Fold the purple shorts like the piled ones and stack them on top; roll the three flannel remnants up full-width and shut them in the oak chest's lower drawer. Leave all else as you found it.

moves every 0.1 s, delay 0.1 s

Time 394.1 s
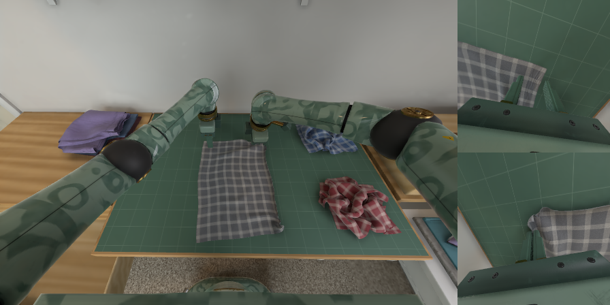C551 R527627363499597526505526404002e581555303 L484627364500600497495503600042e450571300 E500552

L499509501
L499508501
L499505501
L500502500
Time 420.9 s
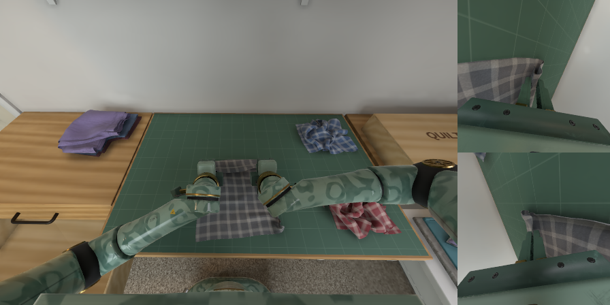C551 R528626332496563578503578438012e600573288 L485625332496563578497422562013e424608259 E500552

R500492489498500500500 L500492489498500500500
R500492490498500500500 L500492489498500500500
R500493491497500500504 L501492490497500500504
R500494495492500499500 L501493496492500499500
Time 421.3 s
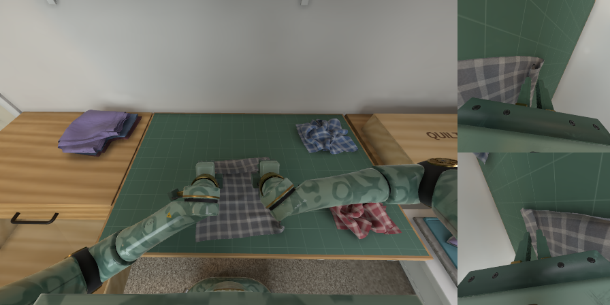C551 R528622328496565576503576435016e602571288 L486622328497565576497424565013e426609257 E500552

R501494501487501499505 L500494501487499499505
R500495503484501499500 L500495504484499499500
R500495503484500500504 L500494503484500500504
R499494503484500500500 L500494503484500500500
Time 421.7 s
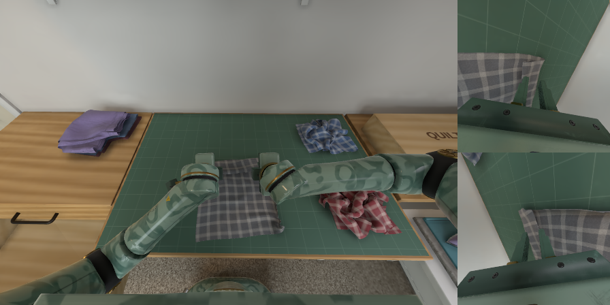C551 R528620328498578563504563422025e602567290 L486620328497578562496438578026e434610257 E500552

R500493503484500499505 L499494503484500500505
R499493503483500499500 L499493503484500499500
R499494502485500500500 L500493503486500499500
R499496501490500500500e497488505 L500496501491500500500
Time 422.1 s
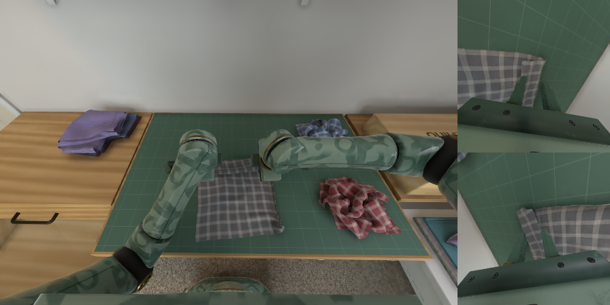C551 R528618330499590543504543410030e601561293 L485617329499591542496458591031e449610258 E500552

R500498500 L500498500
hold
hold
Le496501503
